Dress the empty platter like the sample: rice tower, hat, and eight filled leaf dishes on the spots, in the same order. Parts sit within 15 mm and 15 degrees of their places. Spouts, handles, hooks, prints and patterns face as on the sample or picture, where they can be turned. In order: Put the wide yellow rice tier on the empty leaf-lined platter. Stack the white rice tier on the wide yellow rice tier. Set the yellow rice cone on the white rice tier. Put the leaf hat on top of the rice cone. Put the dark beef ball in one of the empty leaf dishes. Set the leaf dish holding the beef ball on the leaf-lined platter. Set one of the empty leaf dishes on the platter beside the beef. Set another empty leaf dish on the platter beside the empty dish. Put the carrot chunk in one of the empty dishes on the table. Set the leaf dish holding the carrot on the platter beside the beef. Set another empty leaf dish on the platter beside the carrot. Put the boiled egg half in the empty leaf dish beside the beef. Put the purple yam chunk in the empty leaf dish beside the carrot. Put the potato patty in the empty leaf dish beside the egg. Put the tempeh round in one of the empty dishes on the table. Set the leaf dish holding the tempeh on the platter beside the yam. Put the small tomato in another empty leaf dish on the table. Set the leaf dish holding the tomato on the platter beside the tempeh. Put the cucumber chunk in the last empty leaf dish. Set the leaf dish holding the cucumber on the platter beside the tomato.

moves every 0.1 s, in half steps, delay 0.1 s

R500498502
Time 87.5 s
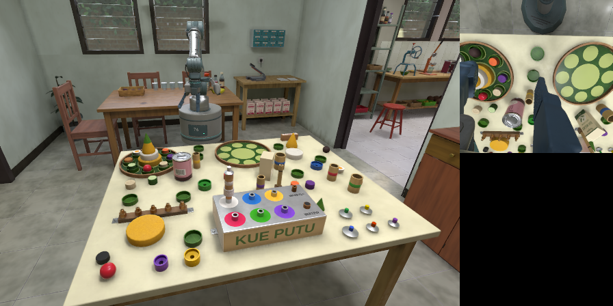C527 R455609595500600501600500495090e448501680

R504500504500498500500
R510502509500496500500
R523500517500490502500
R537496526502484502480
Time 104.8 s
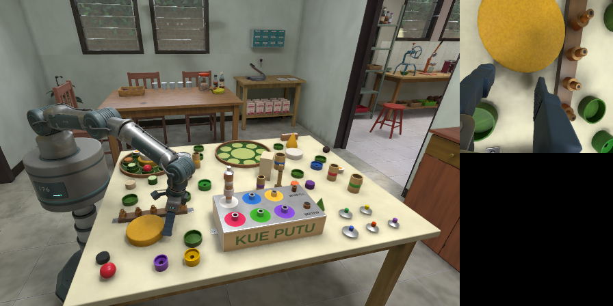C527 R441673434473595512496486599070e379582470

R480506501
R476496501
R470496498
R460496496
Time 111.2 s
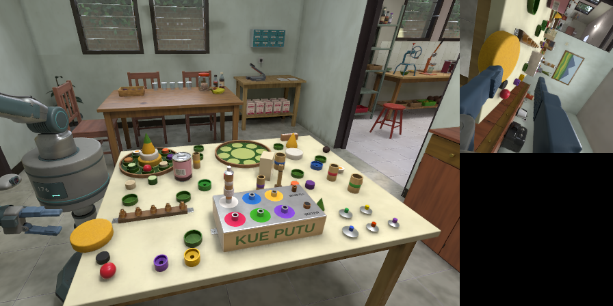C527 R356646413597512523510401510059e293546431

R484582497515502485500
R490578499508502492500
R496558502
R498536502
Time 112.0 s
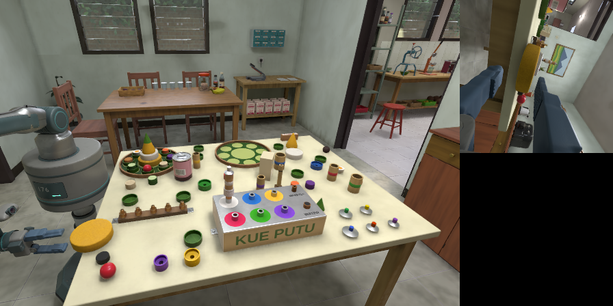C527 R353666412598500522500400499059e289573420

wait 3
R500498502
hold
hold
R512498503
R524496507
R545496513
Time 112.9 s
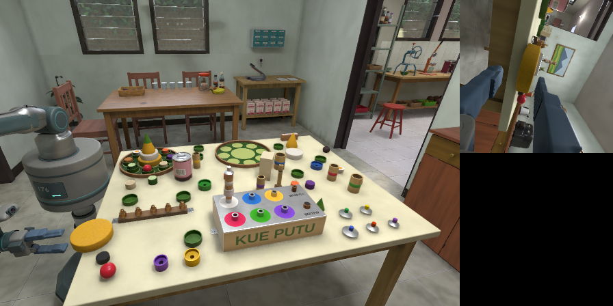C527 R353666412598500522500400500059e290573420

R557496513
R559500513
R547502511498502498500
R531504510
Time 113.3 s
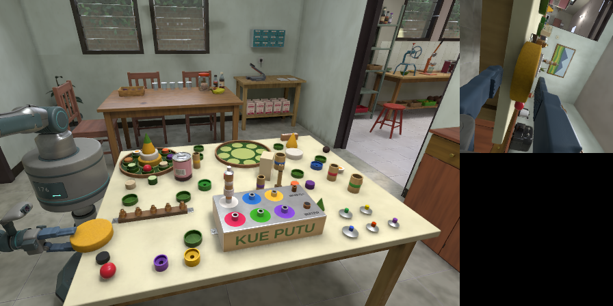C527 R364666414597500522500400500059e298573421

R520504507
R508502504
hold
hold
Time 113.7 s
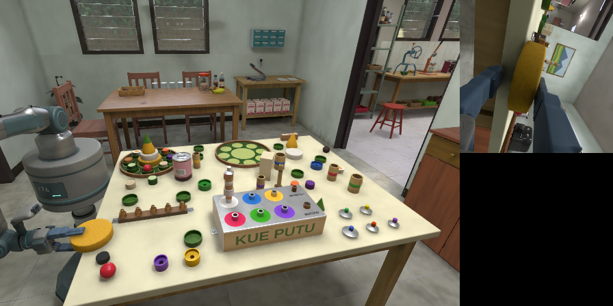C527 R369668415598500521500400500059e303574421

R498498502500500500475
R500498502
hold
hold
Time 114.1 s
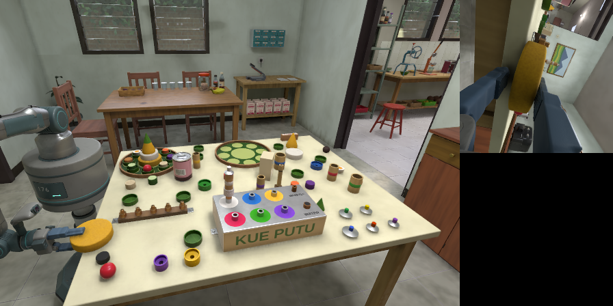C527 R369668415598500521500400500038e303575421

hold
hold
R498488502
R498478502
R498462502
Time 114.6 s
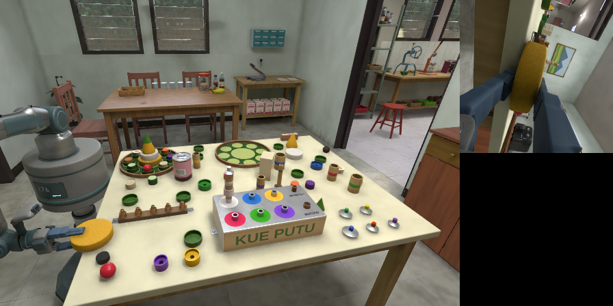C527 R369667415598500521500400500035e303574421

R500446502
R506424504500500500500
R518412509500500502500
R541410516498498506500
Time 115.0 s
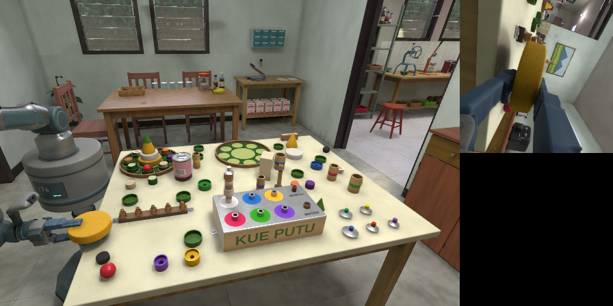C527 R371653416598501521501400500035e303559426

R565416524497498510500
R582426529497498512500
R588434533497498514500
R592442535497498514500
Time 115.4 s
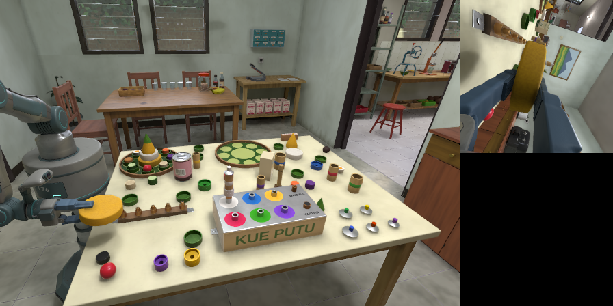C527 R384639420597509522509400502035e311545434

R594446533497500514500
R596452536495500514500
R596452536495500516500
R596454536495498516500
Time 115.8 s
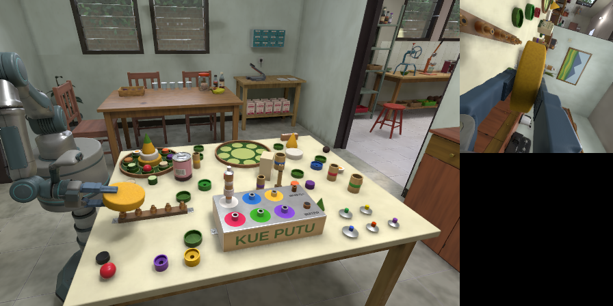C527 R407628428595523522522403505035e325528452

R596456534497498514500
R592460531497500514500
R584466529495500514500
R569472524495500510500
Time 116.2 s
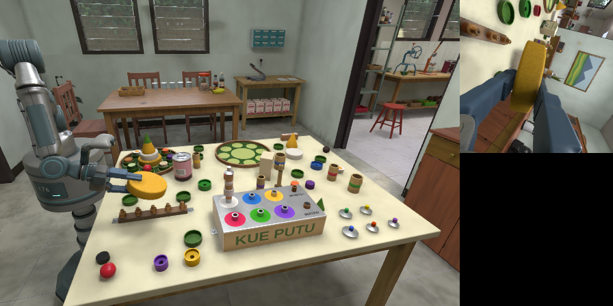C527 R424622434592533523532406507035e331523462

R553478519498500508500
R535486512
R522490509498500502500
hold
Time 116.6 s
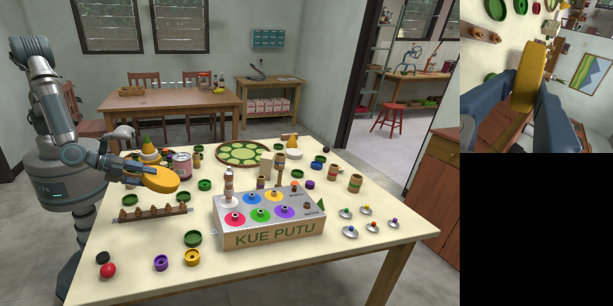C527 R435618437590538522537408509035e335520468

R500494504500500500500
hold
hold
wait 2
R498496502 B499498500
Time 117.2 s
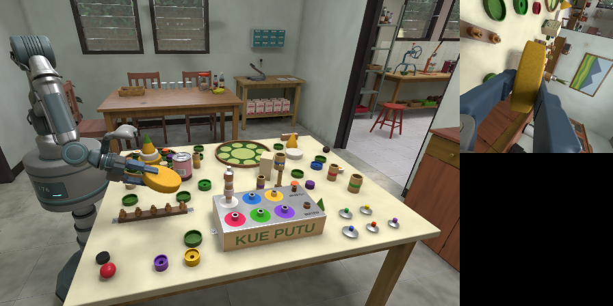C527 R436618437589539522538408509035e336520469

B498497500
B498496500
B497495500
B497494500
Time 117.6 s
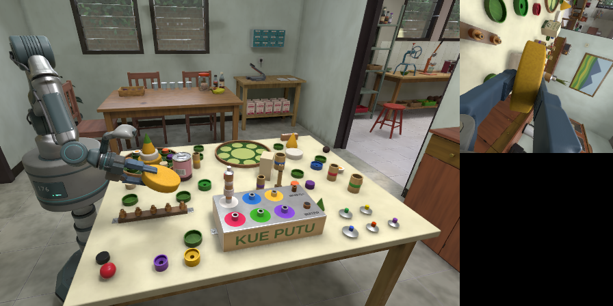C527 R435618438589539522538408509035e335520470

B496493500
B495492500
B495491500
B495491500
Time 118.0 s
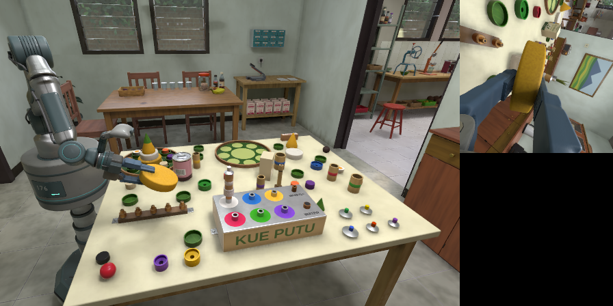C527 R432618440589539522538408509035e332520471

B495491500
B494491500
B494491500
B494491500
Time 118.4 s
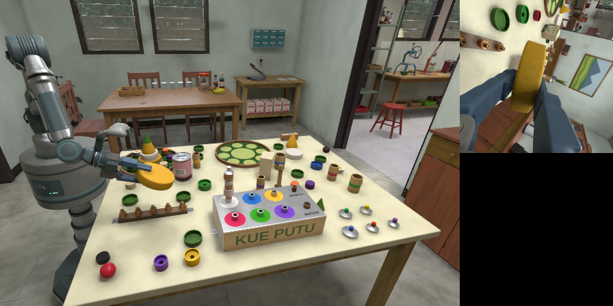C527 R428618442589539522538408509035e329520474

B495491500
B495491500
B495491500
B495492500
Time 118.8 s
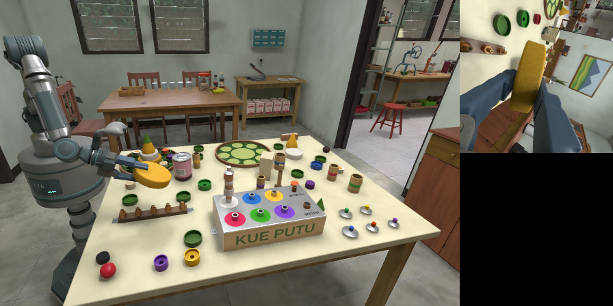C527 R424618445589539522538408509035e325520476

B496493500
B496494500
B497495500
B498496500
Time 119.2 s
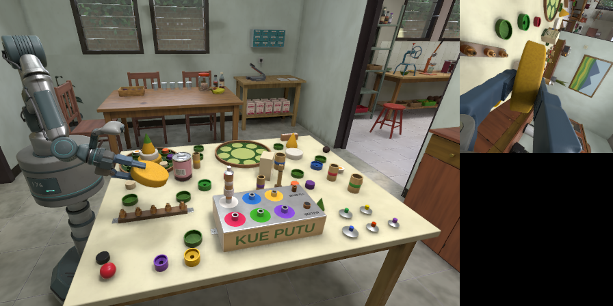C527 R422618447589539522538408509035e322520478

B498497500
hold
hold
B499498500
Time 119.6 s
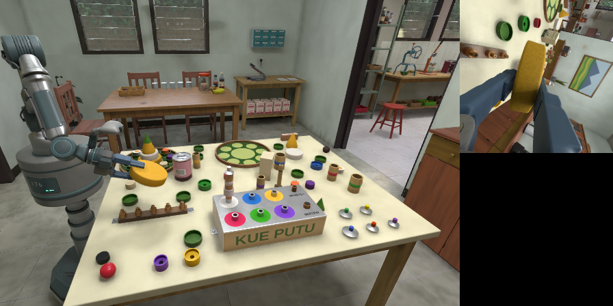C527 R421618448589539522538408509035e321520479

B498496500
B497494500
B496493500
B495492500
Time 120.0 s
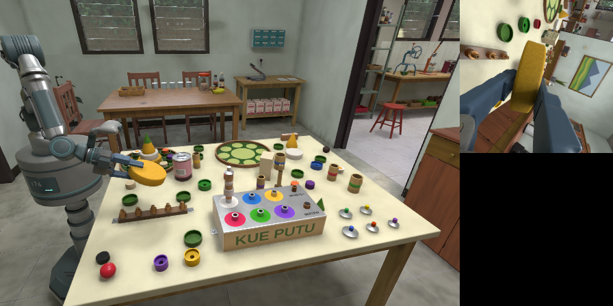C527 R419618448589539522538408509035e320520480

B495492500
B496492500
B496493500
B497495500
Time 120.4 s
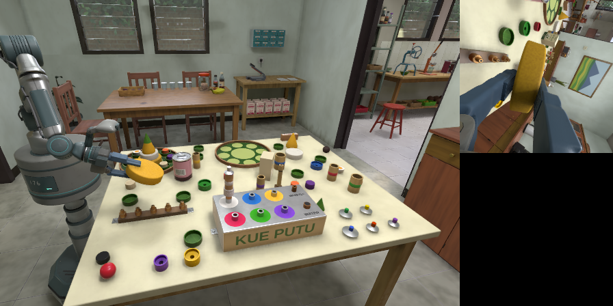C527 R416618451589539522538408509035e316520482

hold
B496498500
B486494500
B471489501
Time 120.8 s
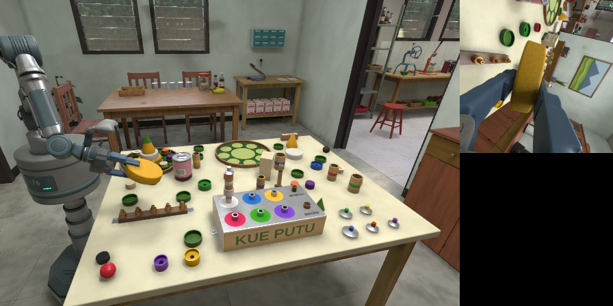C527 R415619452589539522538408509035e315520483

B459485501
B454483500
B457484500
B468488500
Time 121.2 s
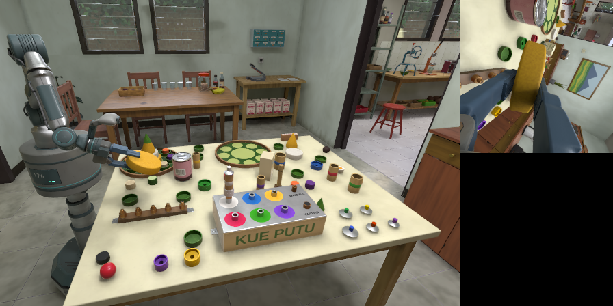C527 R409618472589539522538408509035e309520503

B484494500
B490497500
B483496501
B468493501
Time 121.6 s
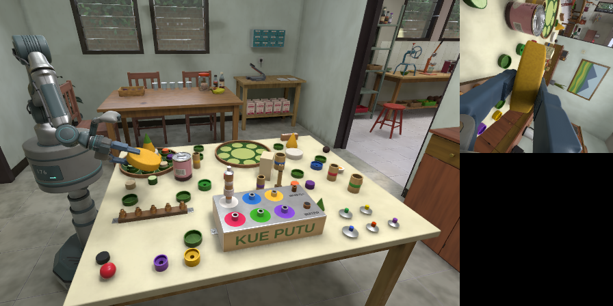C527 R408619476589539522538408509035e308520508

B455490500
B445489500
B440487500
B439487500
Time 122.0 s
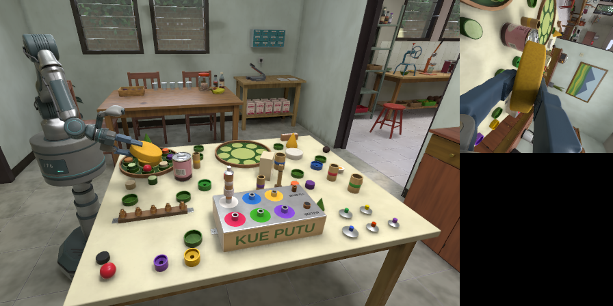C527 R404618497589539522538408509035e305520525

B442487500
B449489501
B459491501
B473495500
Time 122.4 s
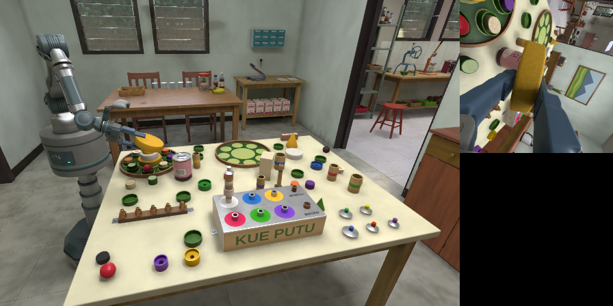C527 R400618522589539522538408509035e301520553

B487498500
hold
B499501500
B498502500
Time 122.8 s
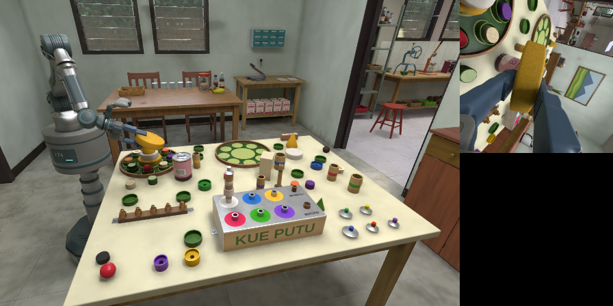C527 R400618525589539522538408509035e300520556

B496503500
B495503500
B493504499
B492504500
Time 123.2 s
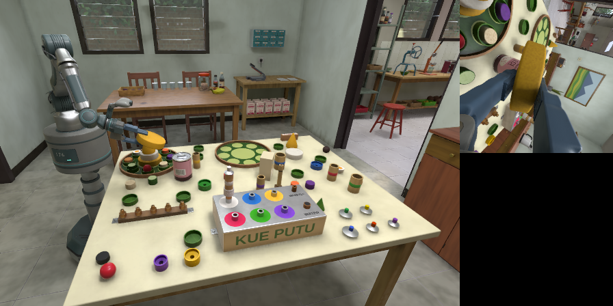C527 R401618527589539523538408509035e301520558

B492505500
B491505500
B491506500
B491506500
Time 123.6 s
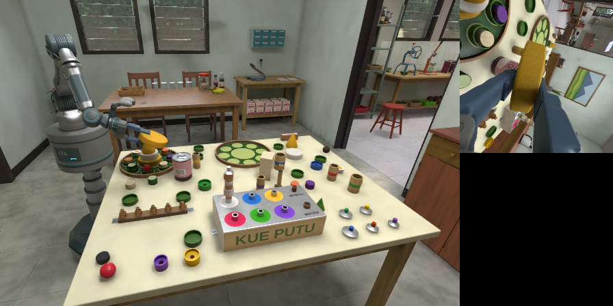C527 R403618530589539522538408509035e303520561

B491506500
B491505500
B491505500
B492505500
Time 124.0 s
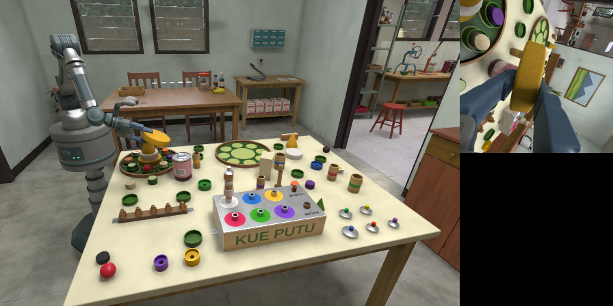C527 R406618534589539523538408509035e306520566

B493505500
B494504500
B495503500
B496502500
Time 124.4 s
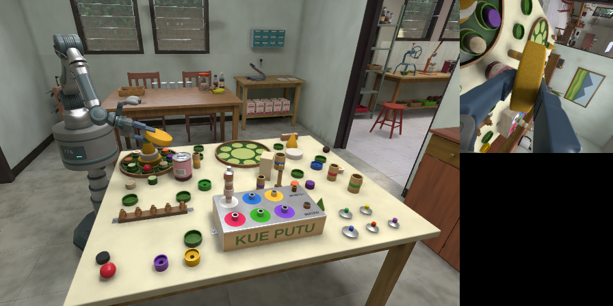C527 R408618536589539522538408509035e308520568

hold
B499501499
hold
B498501500
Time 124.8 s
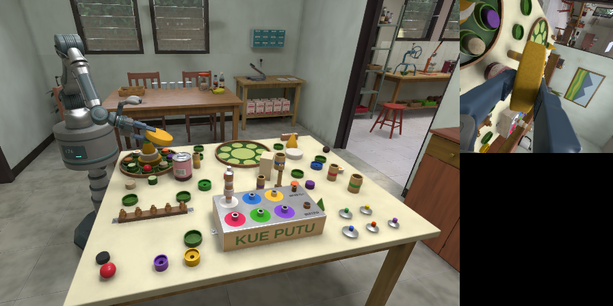C527 R408618537589539522538408509035e308520569

B497502500
B495503500
B495503500
B494504500
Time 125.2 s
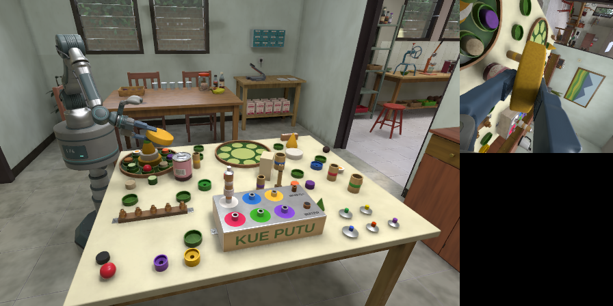C527 R410618539589539522538408509035e310520570

B493505500
B491505500
B491505500
B491505500
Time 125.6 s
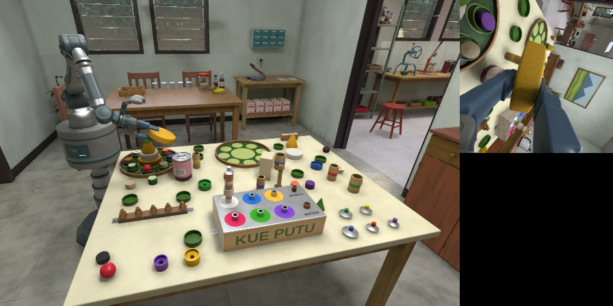C527 R412618541589539522538408509035e311520573

B491506500
B491506500
B491506500
B491505500
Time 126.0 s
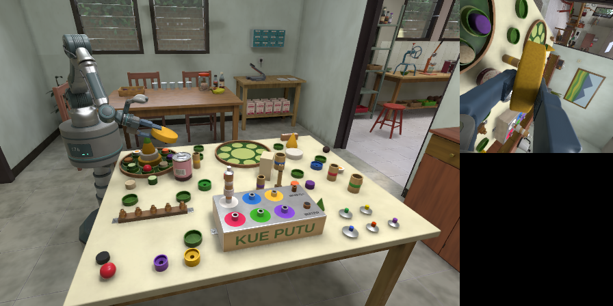C527 R414618545589539522538408509035e314520576

B492505500
B493504500
B494504500
B495503500
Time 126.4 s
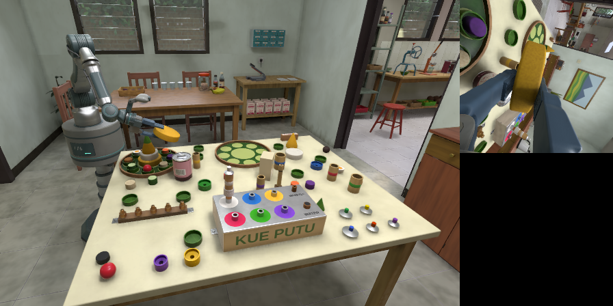C527 R416618548589539522538408509035e316520579

B496502500
hold
hold
B499501500
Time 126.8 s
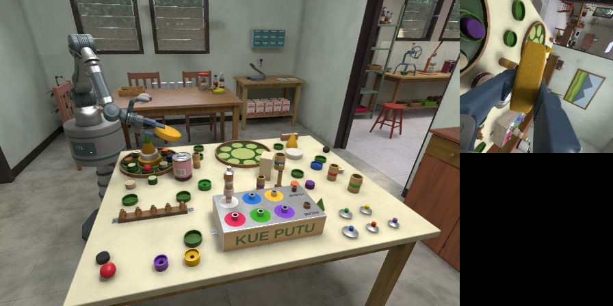C527 R417618550589539522538408509035e317520581

hold
B497502500
B496503500
B494504499
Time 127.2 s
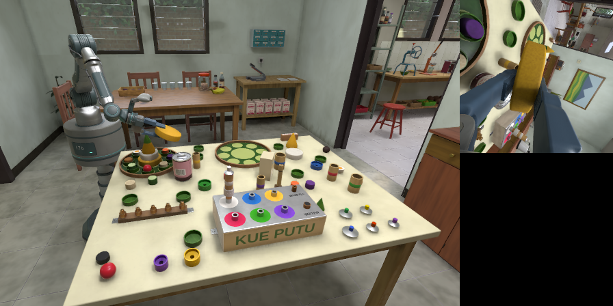C527 R418618550589539522538408509035e318520582

B493504499
B492504500
B492505500
B492505500
